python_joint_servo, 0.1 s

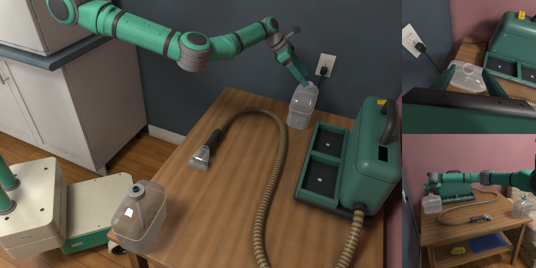R joints 41 74 -85 71 32 -71 71, 917 -200 916, 58 -40 -71, -57 -82 0, 82. Camera 137 -1090 1535, 25 72 -65, 95 -32 1
arm.servo_j([0.714, 1.299, -1.486, 1.232, 0.557, -1.246, 1.243])
arm.gripper.move(0.082)

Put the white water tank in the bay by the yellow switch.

arm.servo_j([0.693, 1.296, -1.499, 1.163, 0.561, -1.192, 1.233])
